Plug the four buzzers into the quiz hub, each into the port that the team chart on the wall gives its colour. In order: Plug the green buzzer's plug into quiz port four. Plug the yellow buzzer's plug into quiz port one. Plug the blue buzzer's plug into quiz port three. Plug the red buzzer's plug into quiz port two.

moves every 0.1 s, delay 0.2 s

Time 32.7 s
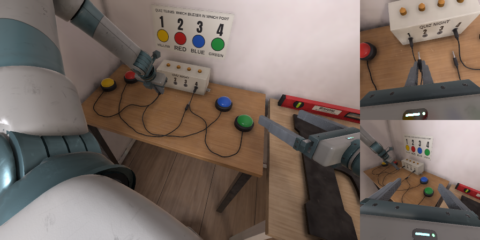C550 R572592332470539587595512527128e606638231 L478645420516588544594501465013e420519367

L544505504500499499500e545507512
L529509511e533511509
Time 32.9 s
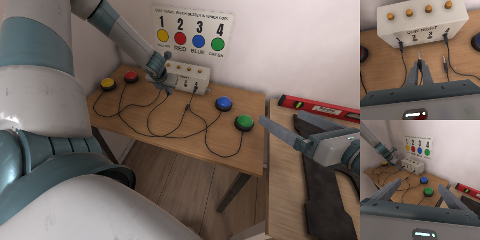C550 R572592332470539587595512527128e606638231 L489646419515588545594500467013e429519370

L516510514e523511507
L507506511e514508504
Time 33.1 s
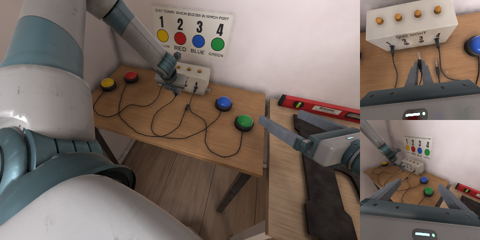C550 R572592332470539587595512527128e606638231 L498647420515588545595500467013e438520373

Le507504502
hold
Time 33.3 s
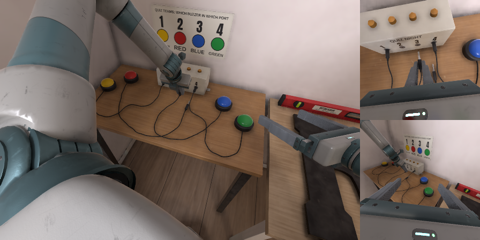C550 R572592332470539587595512527128e606638231 L501649422515588544595500468013e442521374

hold
hold
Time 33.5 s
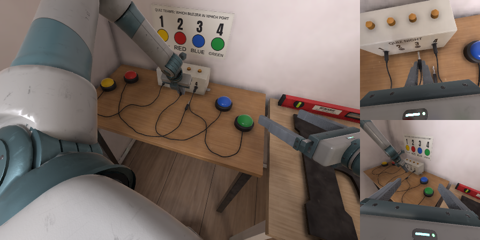C550 R572592331470539587595512527128e606638231 L502649424516588544595500468013e444522374

L501499503
L503498507
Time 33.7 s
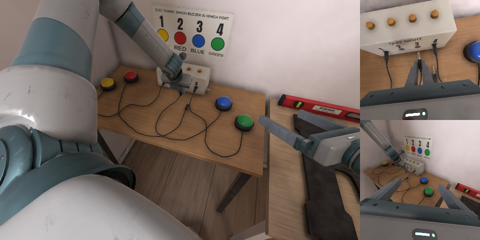C550 R572592331470539587595512527128e606638231 L502649424516588545595500468013e444522374

L504498510
L504498510
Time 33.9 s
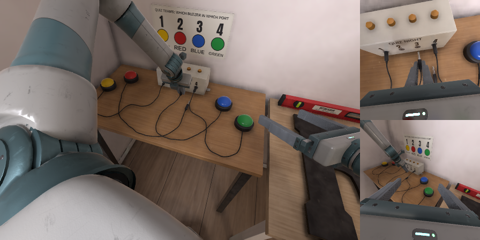C550 R572592332470539587595512527128e606638231 L502649424516588545595499468013e444522374

L504499510
L504498510
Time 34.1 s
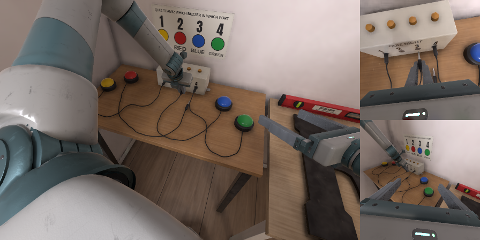C550 R572592332470539587595512527128e606638231 L503649426516588545595499467013e446521374

L504498511e514502502
L504498511e513503502
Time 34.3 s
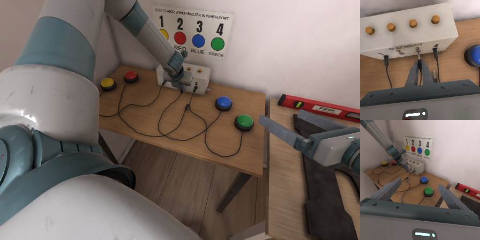C550 R572592332470539587595512527128e606638231 L504649428516588544595500467013e448521375

L504498512e511504502
L505498514e509506502
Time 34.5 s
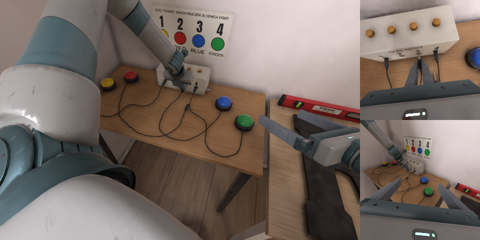C550 R572592332470539587595512527128e606638231 L504649430516588544595500468013e450521375

L505498513e506506502
L505498514502499500500e503509503
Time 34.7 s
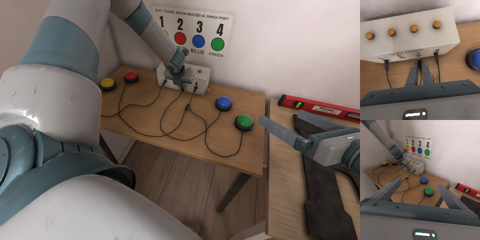C550 R572592332470539587595512527128e606638231 L505649432516588544595499467013e451521375

L505498514e502509503
L503498510e501507502
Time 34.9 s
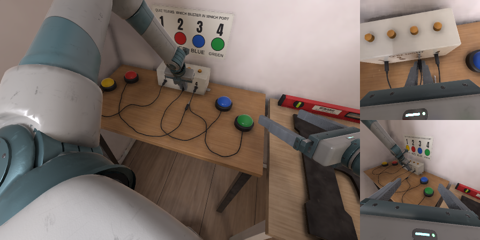C550 R572592332470539587595512527128e606638232 L505649434515589543595499467013e453522376

L501498504e499504501
L500498501e497504501
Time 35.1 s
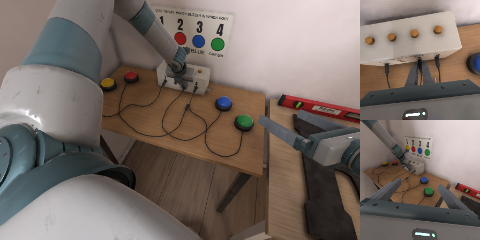C550 R572592332470539587595512527128e606638231 L506650436515589544595500468013e453523376

L500498499e494504501
L499498497
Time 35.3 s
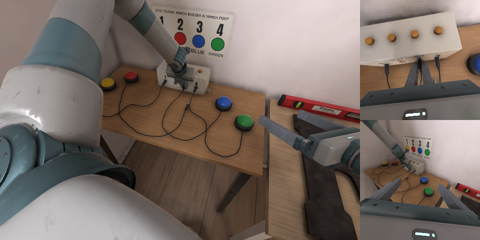C550 R572592332470539587595512527128e606638231 L506649436515589543595500468013e453523376

hold
hold
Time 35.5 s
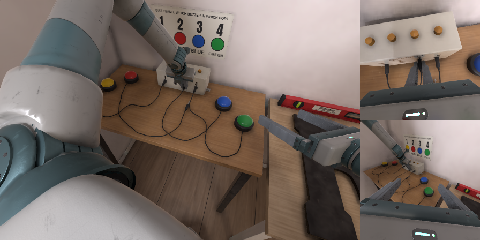C550 R572592332470539587595512527128e606638231 L506650435515589544595500468013e452523376

hold
hold
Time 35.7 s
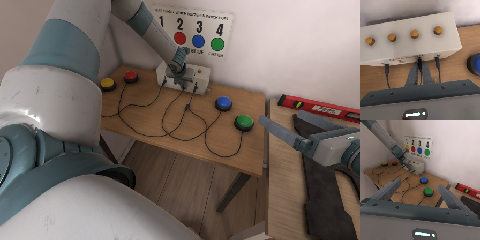C550 R572592332470539587595512527128e606638231 L506650435515588545595500468013e450524375

L499498497500500500515
hold
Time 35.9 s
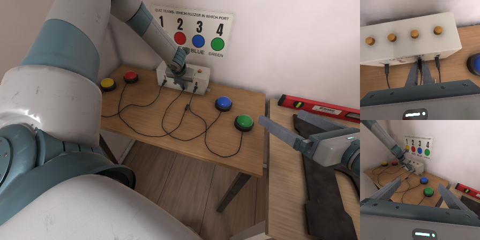C550 R572592331470539587595512527128e606638231 L506650435515588545595500468013e450524375

hold
hold
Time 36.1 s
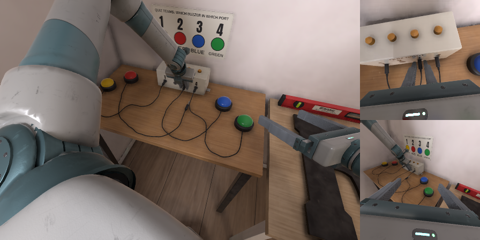C550 R572592331470539587595512527128e606638231 L506650435515588545595500468028e450524375

L500498498
L499493495
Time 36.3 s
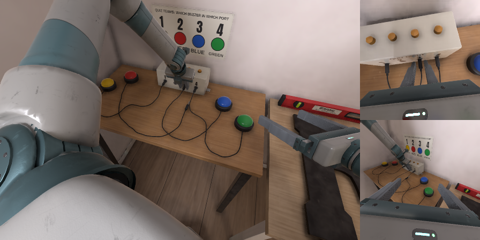C550 R572592331470539587595512527128e606638231 L506649435515588545595500468028e450524376

L498486492
L497480485
L497478478
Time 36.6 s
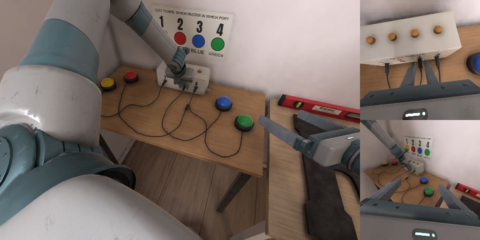C550 R572592331470539587595512527128e606638231 L506649434515588545595500468028e450523375

L498484469
L500493462
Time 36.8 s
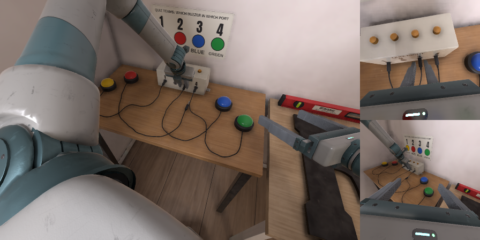C550 R572592331470539587595512527128e606638231 L505646432515588545595500468028e448520374

L502501454
L504506448e491510502
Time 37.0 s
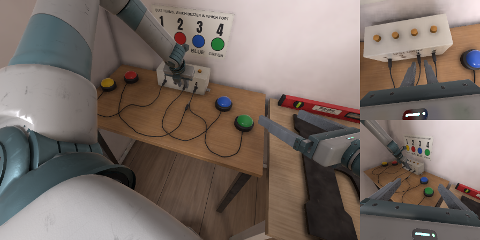C550 R572592331470539587595512527128e606638231 L505642428515588545595500468028e445518373

L504507448e494513503
L504507453
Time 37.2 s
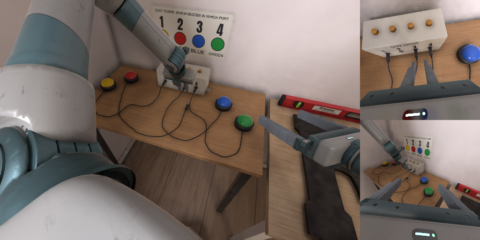C550 R572592332470539587595512527128e606638231 L505642420515588545595500468028e442518373

L503505463
L502504473
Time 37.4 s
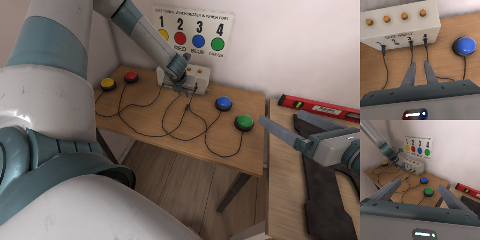C550 R572592332470539587595512527128e606638231 L506644410515588545595500468028e440520373

L501501484
hold
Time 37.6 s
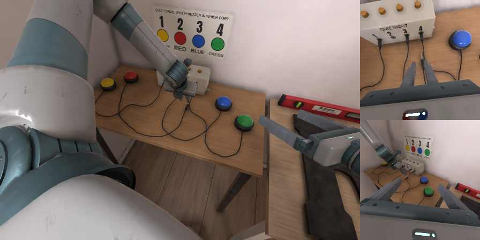C550 R572592332470539587595512527128e606638231 L506645403515588545595500468028e440522374

hold
L500499499
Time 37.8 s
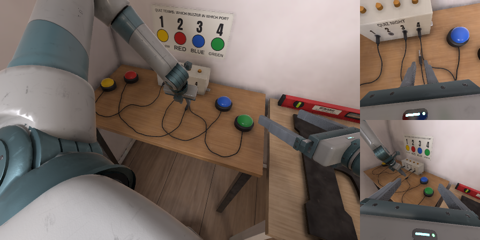C550 R572592332470539587595512527128e606638231 L507646400515588545595500468028e440523374

hold
L500500500500500500494
L499502503
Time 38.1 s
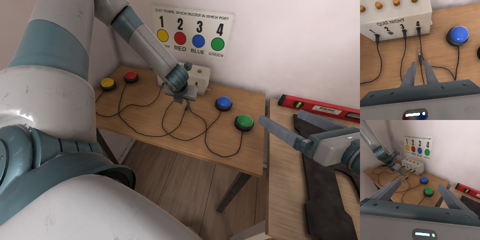C550 R572592332470539587595512527128e606638231 L507646400515588545595500468028e440522374

L498505507
L496510513
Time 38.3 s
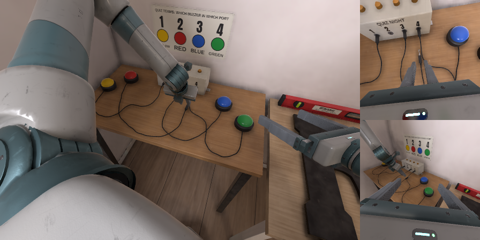C550 R572592332470539587595512527128e606638231 L507646400515588545595500468022e440523374

L495514517
L496516518
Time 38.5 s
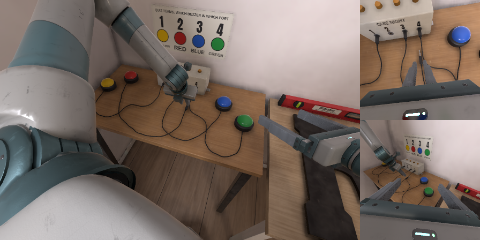C550 R572592332470539587595512527128e606638231 L506647402515588545595500468022e440523374

L499516516
L501514510
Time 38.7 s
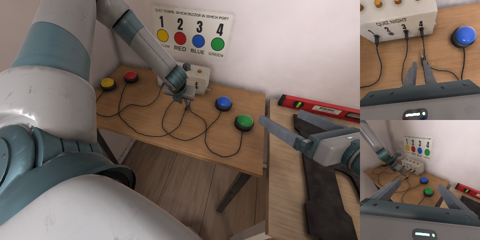C550 R572592332470539587595512527128e606638231 L505650405515588545595500468022e441525375

L502509505
L505504499
